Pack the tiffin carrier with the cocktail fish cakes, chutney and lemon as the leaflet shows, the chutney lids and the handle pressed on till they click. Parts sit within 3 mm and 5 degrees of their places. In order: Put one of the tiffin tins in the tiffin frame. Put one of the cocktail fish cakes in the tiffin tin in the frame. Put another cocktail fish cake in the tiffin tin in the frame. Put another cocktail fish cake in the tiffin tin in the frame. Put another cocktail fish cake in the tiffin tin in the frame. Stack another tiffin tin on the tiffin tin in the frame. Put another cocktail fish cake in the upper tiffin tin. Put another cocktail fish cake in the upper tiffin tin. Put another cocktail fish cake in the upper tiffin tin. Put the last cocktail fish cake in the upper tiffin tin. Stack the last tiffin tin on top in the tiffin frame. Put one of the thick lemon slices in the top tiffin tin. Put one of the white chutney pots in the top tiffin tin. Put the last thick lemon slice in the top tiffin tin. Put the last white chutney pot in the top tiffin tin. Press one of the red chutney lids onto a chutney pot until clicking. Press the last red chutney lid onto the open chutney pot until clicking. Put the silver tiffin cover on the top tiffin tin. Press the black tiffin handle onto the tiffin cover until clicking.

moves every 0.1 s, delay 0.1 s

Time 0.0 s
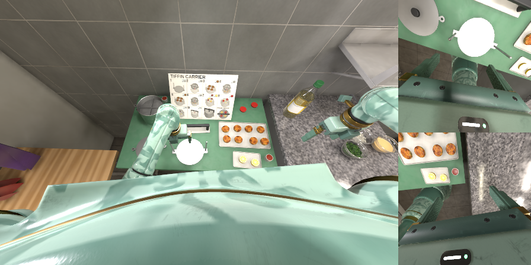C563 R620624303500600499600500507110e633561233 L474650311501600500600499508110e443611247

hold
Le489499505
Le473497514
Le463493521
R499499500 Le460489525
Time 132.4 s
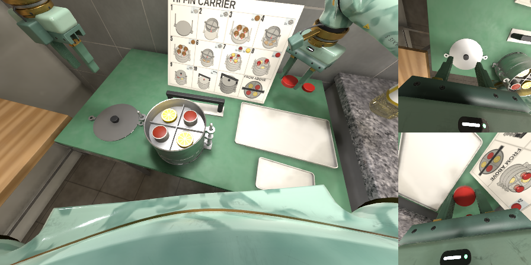C563 R572579333501600500446500584048e620544283 L420564331500600500596500471052e380516271

R457486471
R457488472
R456488474
R454489476
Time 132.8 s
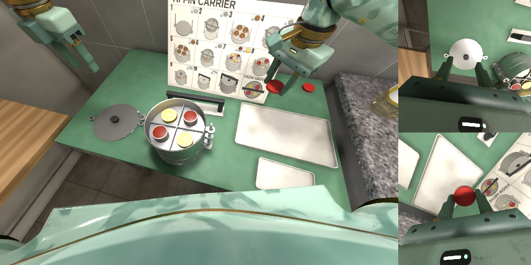C563 R553573321501600500446501584048e616538288 L420564331500600500596500471052e380516271

R452491476e470490525
R452492478
R451493480
R451494481
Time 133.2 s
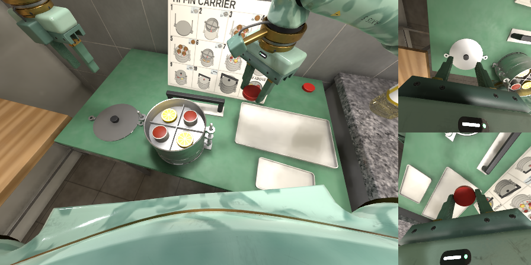C563 R532569311501600500446501584048e603532299 L420564331500600500596500471052e380516271

R450495482
R449496484e452493518
R449498486e450496515
R449500487e450497511
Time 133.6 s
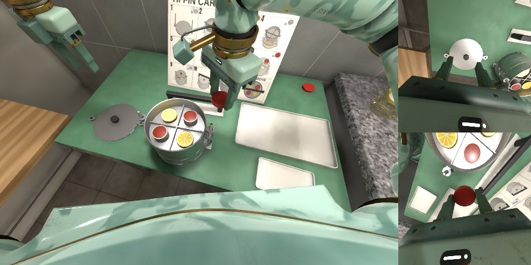C563 R510568304501600499445501584048e583527308 L420564331500600500596500471052e380516271

R451503489e453501508
R461507492
R473510494
R486506497
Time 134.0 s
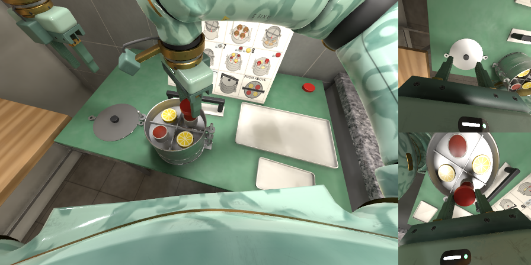C563 R492570300501600499445501584048e563526311 L420563331500600500596500471052e380516271

hold
hold
R500500500
hold
hold
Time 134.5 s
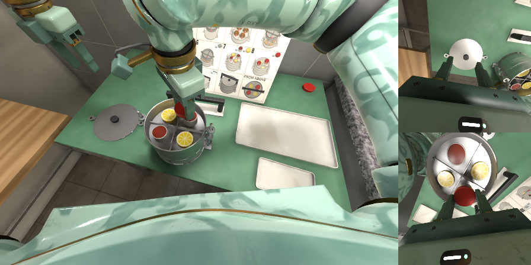C563 R490571299500600499446501584048e560528311 L420563331500600500596500471052e380516271

R506507503
R511514506
R509515505
R504513502
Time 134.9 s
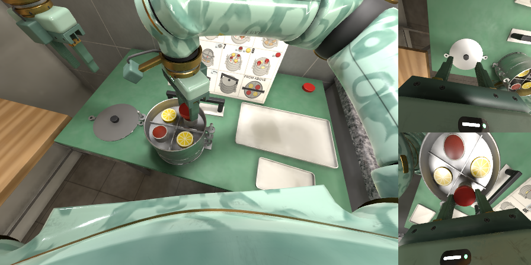C563 R492575301500600499446501584048e562531311 L420563331500600500596500471052e380516271

R501511500
R500509499
R500508500
R500507500
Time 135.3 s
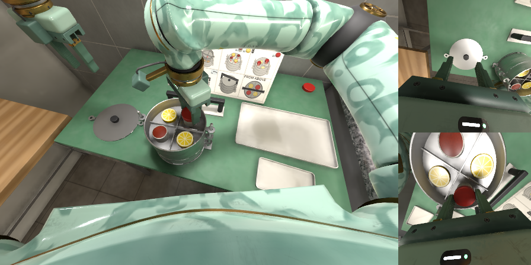C563 R493580302500600499446501584048e564535312 L420563331500600500596500471052e380516271

R500506499
R500506499e501510500
R500503500e501507500
hold
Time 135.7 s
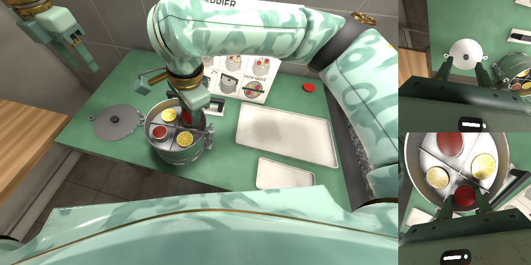C563 R493582302500600500446501584048e564538312 L420563331500600500596500471052e380516271

hold
R500505500
R500508499
R500510499
R500511500
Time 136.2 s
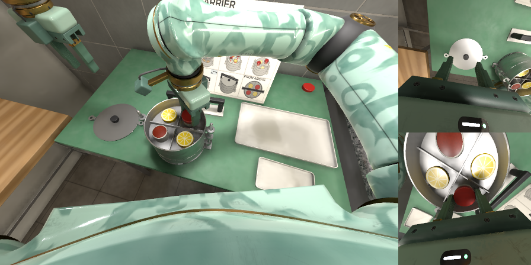C563 R493583302500600500446500584048e563538312 L420563331500600500596500471052e380516271

R500511500
R500509500
R501504500
R501499500500500500510
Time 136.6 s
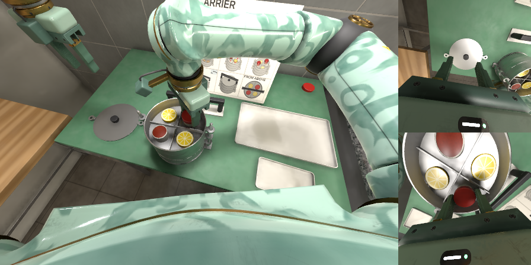C563 R493583302500600500445500584048e564539312 L420563331500600500596500471052e380516271

R500499500500500500509
R500499499
hold
hold
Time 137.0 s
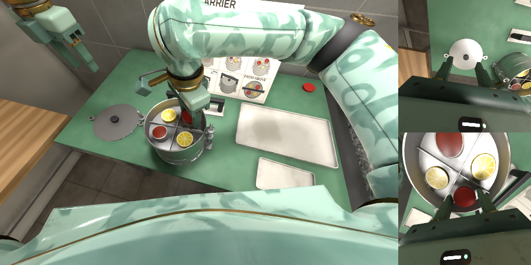C563 R493583302500600500445501584057e564538312 L420563331500600500596500471052e380516271

hold
R500486500
R502472500
R509466503500503500500
R519468507500507500507e519477497
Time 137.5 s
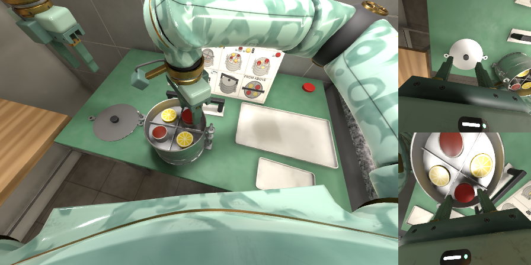C563 R493577302500600500445500584057e564533311 L420563331500600500596500471052e380516271

R533478514500509500500
R543490519500511500500
R547497520499512500500
R548502520499511499500
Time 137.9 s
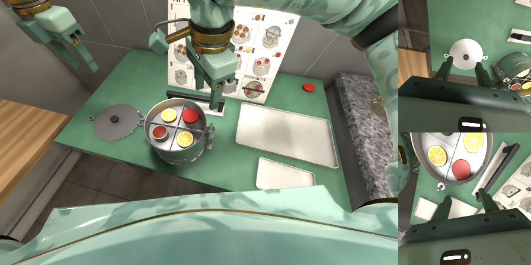C563 R506567308500600500457500590064e578526309 L420563331500600500596500471052e380516271

R548504521500511499500
R548506521500511499500e538511483
R547508521500512499500
R547509521500512499500
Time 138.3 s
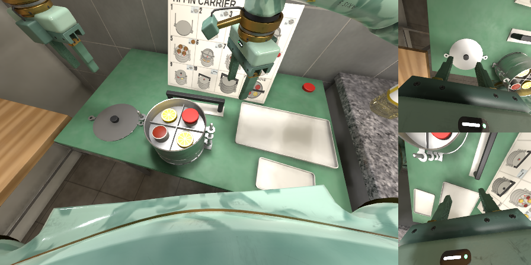C563 R527569317500600499473501596064e597529302 L420563331500600500596500471052e380516271

R547510520500511499500
R547510520501511499500
R547511520501512499500
R546511521500512500500
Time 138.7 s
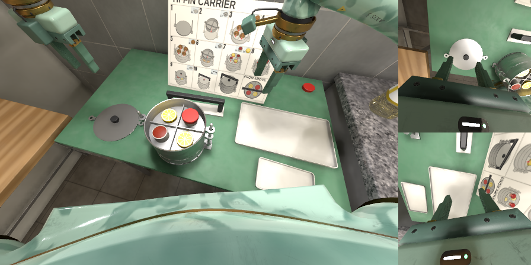C563 R548573326500600499491501600064e611533293 L420564331500600500596500471052e380516271

R546512520500511500500
R546513520500511499500
R545514520501511499500
R545514520501512499500
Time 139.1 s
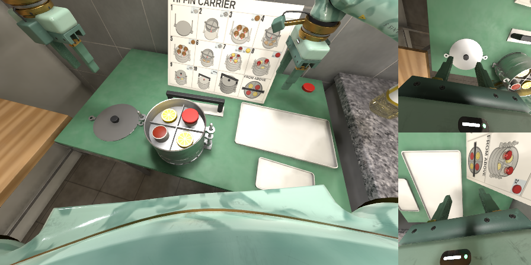C563 R569579336500600498509502600064e619537285 L420564331500600500596500471052e380516271

R545515520501512499500
R545516520501511500500
R544517520501507500500
R544518520501504499500
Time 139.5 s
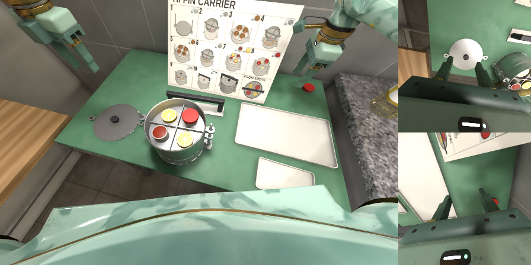C563 R589586344500600499526501597064e622540281 L420564331500600500596500471052e380516271

R543521520
R542522520
R540525519
R536527517
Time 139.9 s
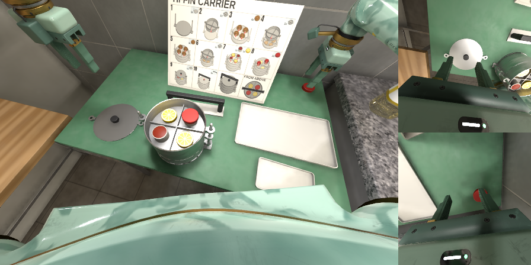C563 R609595353500600499529501596064e620544282 L420564331500600500596500471052e380516271

R525526512
R514522507
R506513504
hold
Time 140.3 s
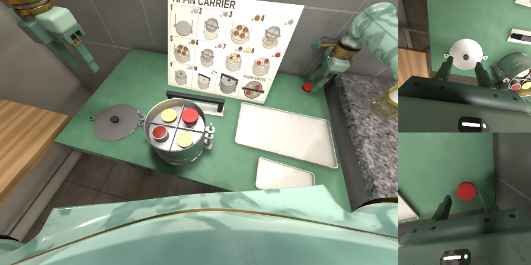C563 R621606358500600499529501596064e616549286 L420564331500600500596500471052e380516271

R499500500500500500500
hold
hold
hold
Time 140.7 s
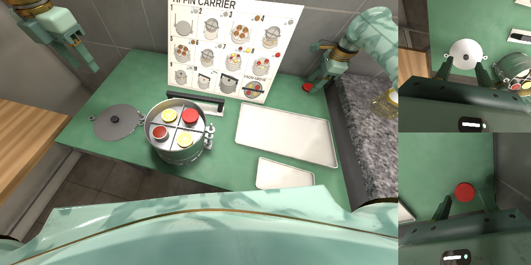C563 R621607359500600499529501596064e615549287 L420564331500600500596500471052e380516271

hold
R499500500
R499500501
hold
R499499500
hold
